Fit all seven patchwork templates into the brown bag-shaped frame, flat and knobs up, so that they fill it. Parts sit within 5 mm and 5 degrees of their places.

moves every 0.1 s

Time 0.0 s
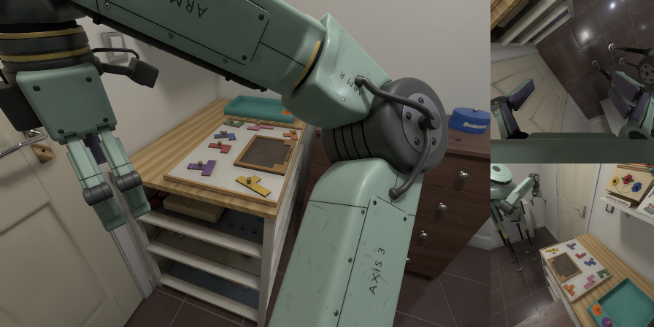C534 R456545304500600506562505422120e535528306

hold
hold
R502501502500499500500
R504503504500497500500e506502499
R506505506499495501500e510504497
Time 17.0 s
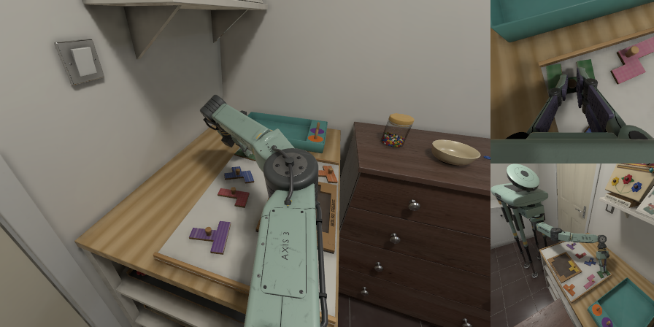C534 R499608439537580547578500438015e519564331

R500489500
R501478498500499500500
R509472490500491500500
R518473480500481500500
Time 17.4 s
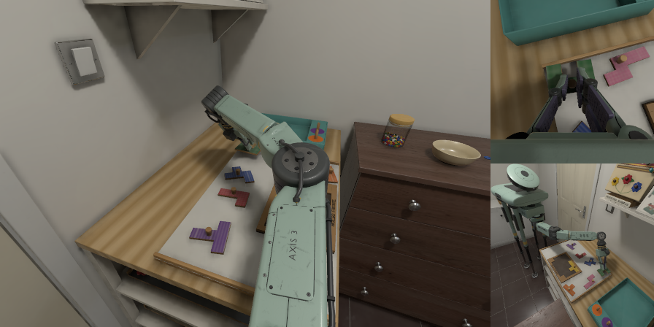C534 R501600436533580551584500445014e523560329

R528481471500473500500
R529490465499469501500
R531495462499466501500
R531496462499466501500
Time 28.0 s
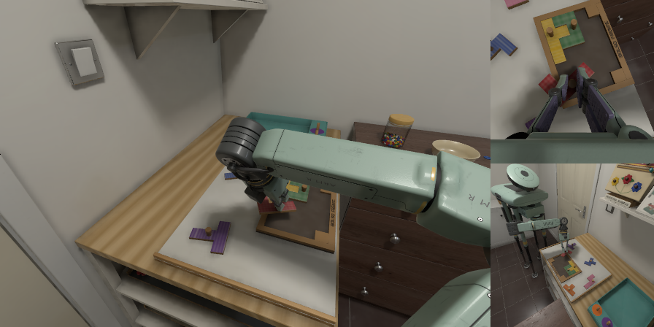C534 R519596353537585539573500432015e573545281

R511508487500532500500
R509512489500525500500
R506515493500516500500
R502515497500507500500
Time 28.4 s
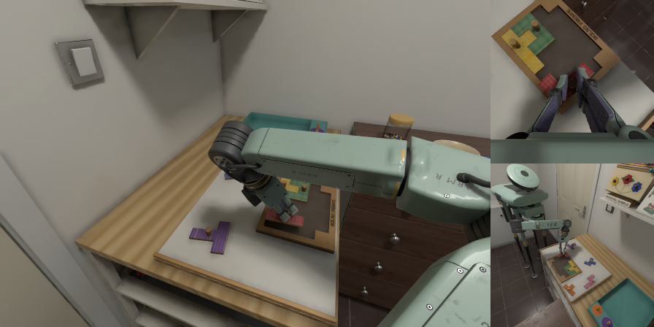C534 R522600349548584523544499410015e568541285

R500512499500502500500
hold
hold
hold
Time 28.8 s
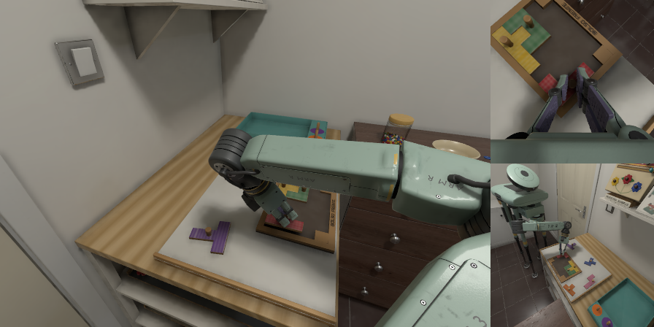C534 R522603348549584522542499409015e568542286

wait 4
R500501500
R500504501
R500505501
R500506500
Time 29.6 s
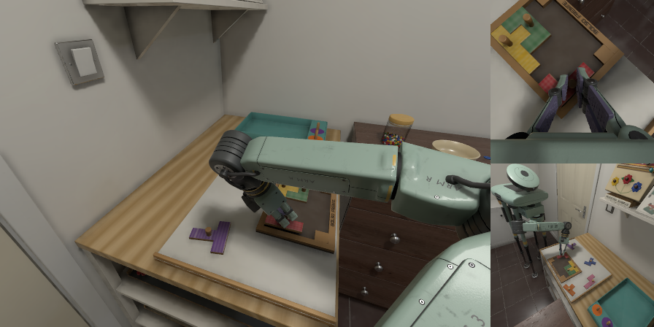C533 R522604349549584522542499409015e568543287

R499506499
R499506499
R498505499
R498504499
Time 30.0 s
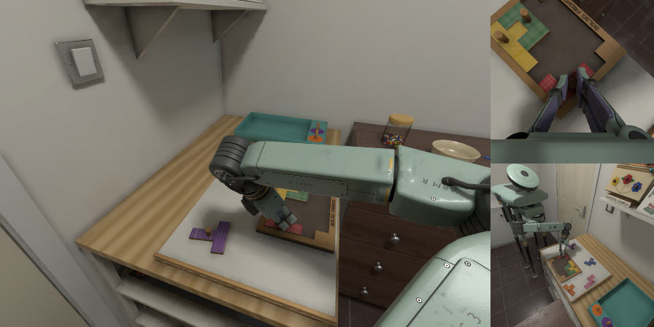C534 R522607348549584522542499409015e568544287

hold
R500500500
hold
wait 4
R500500500500500500515
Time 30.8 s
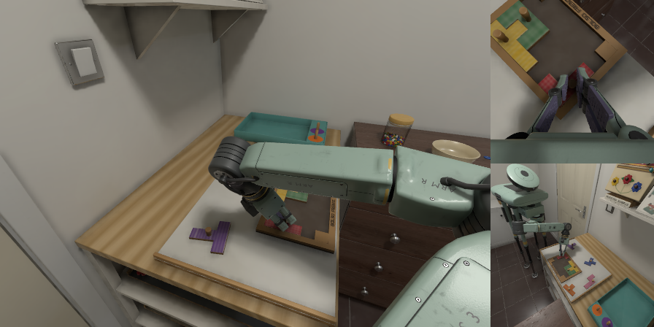C534 R522607348549584522542500409015e568544288

hold
hold
hold
hold
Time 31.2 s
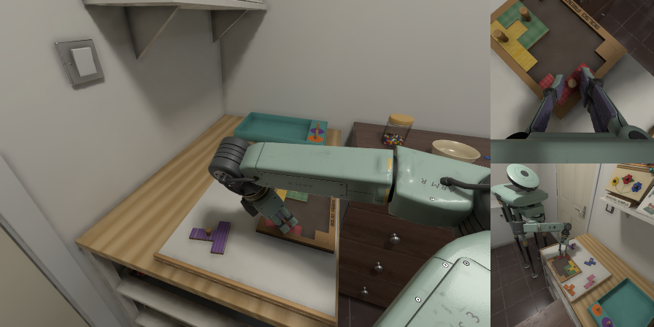C534 R522607348549584522542500409030e568544288

hold
hold
hold
R500490500
R498481503
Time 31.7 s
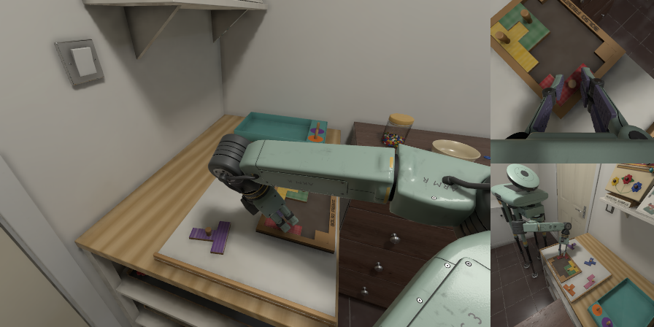C534 R522605348549584522542500409030e568543287

R492476516500495500500
R484479531500489499500
R477485544500484499500
R474491550501482499500e483507528
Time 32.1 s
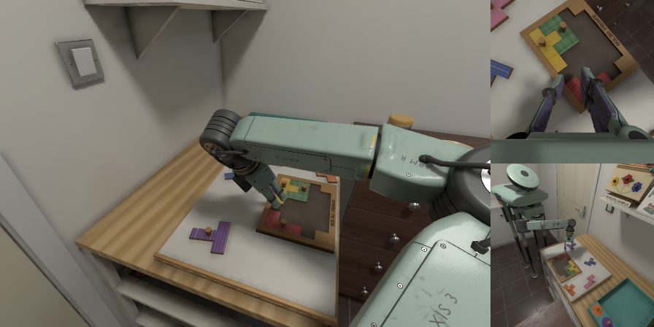C533 R515597362545584530556499417030e563541292

R473495552501481500500e486522533
R473499552501481500500e486524532
R472501553501481500500e484518528
R472503553502481499500
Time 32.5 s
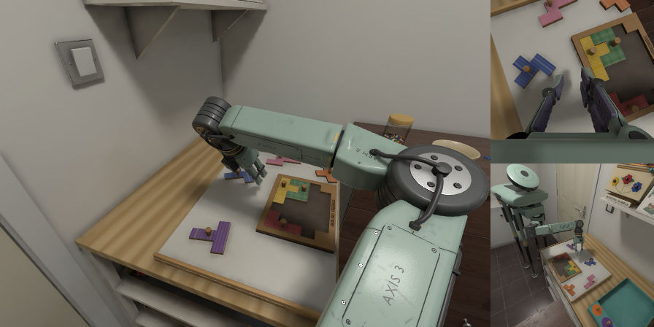C534 R503596384536584541576499435030e556548306

R473504550502482500500
R475507548502482500500
R479508540502485500500
R483510532502487500500
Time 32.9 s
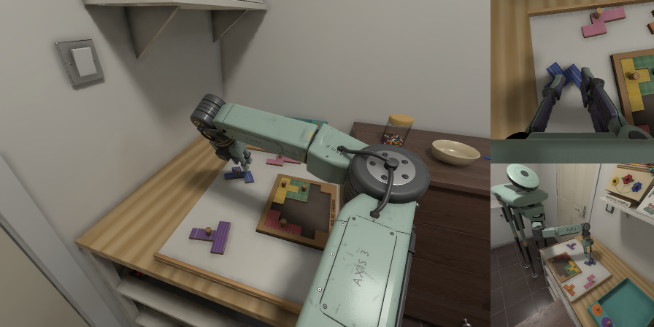C534 R494599402526583549589499454030e548553314

R489510521501492500500
R494510512501495500500
R497507505
hold
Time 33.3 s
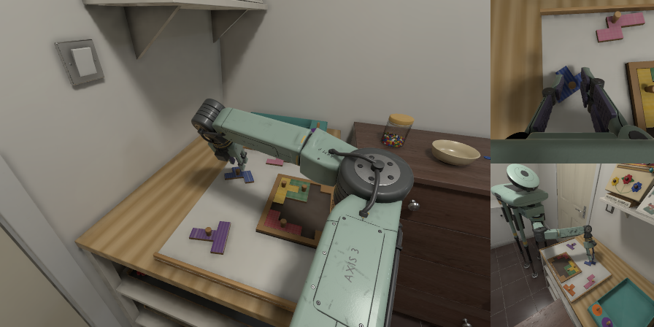C534 R491602407523583551591499460030e546556317

hold
hold
hold
R500508499
R499516499
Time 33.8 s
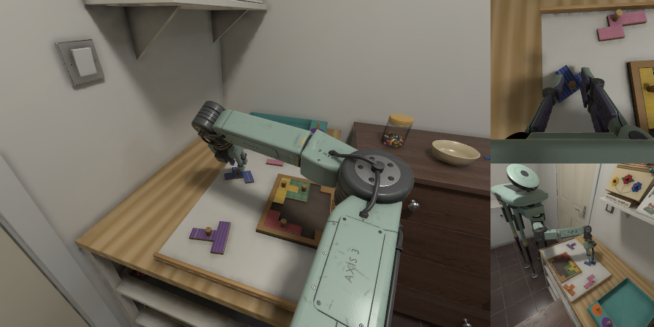C533 R491604407523583551592500460030e546557317

R499517499
R500512499
hold
R500502500
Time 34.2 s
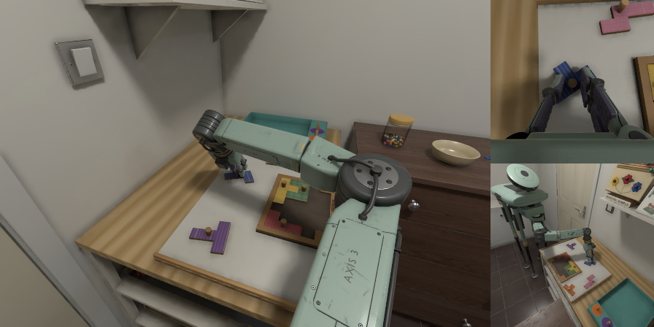C534 R491608406523583551592500460030e547559317

hold
hold
R500499500500500501470
hold
hold
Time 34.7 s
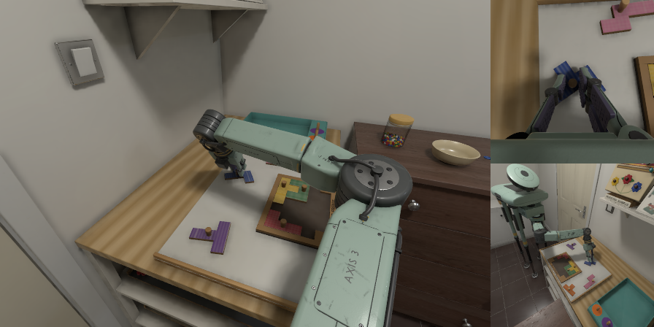C534 R491608406522583551592501460020e547559317

hold
hold
hold
R500499500
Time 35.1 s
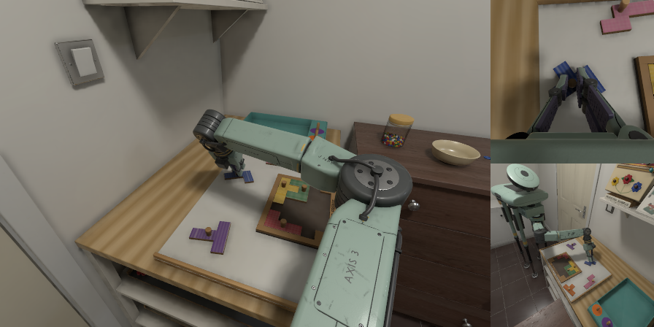C534 R491608406522583551592501460014e547559317

R500490500
R502480499500498499500
R510472489500492499500
R519472478500486500500
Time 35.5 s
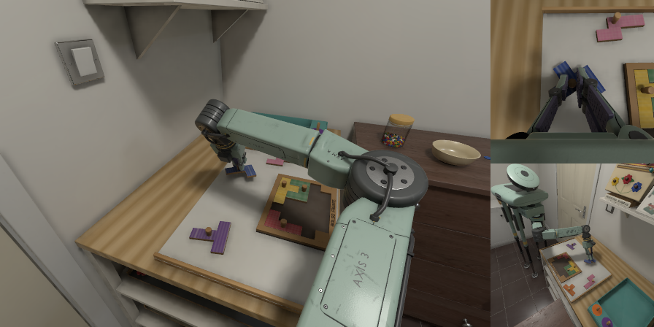C534 R493602405521583552593500464014e549556315

R528478468500479501500
R534487462500474500500
R536494459500472500500
R536497458499471500500
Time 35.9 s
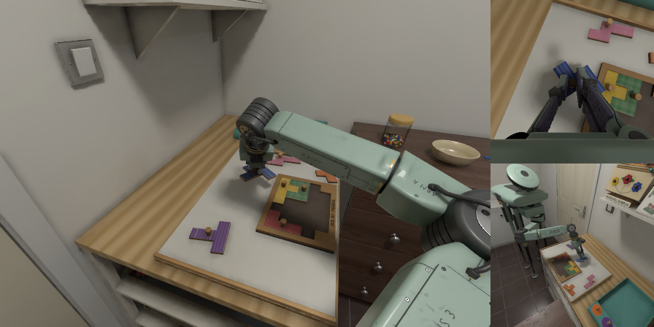C534 R507594388498582557600500503014e570558294

R535500458499471500500
R535502459499472500500
R535504459499472500500e526540450
R533507461499473500500e519541456
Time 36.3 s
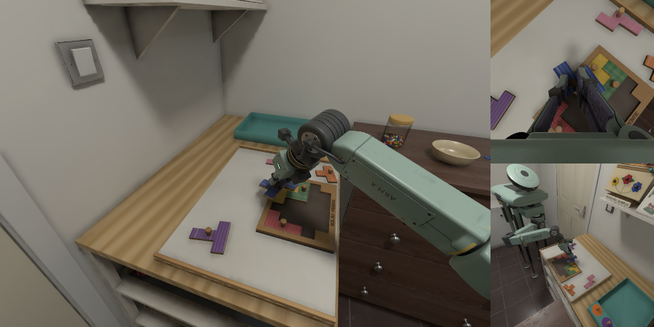C533 R522595371476582552591500542014e585571271

R526513469499479500500e512535466
R518518478500485500500e507526474
R510520488499491500500e503518487
R504516496
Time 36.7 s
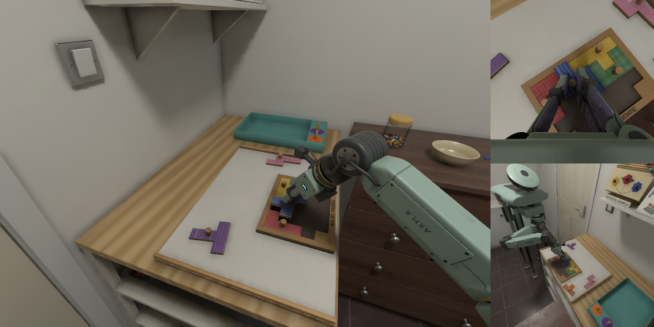C534 R529601363467582547582500558014e588583260

R500509500
R500503500
hold
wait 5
R500502500
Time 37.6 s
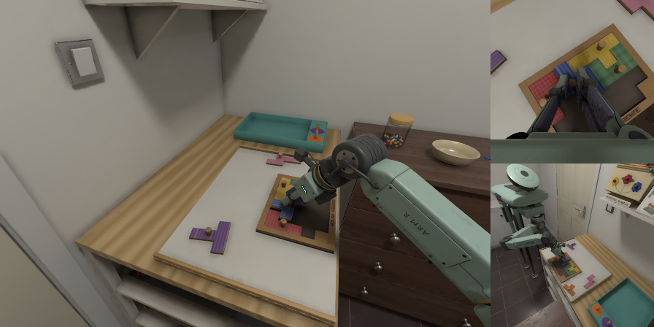C534 R529603363467583546581500558014e588584259

R500504500
R500505500
R500505500
R499506501
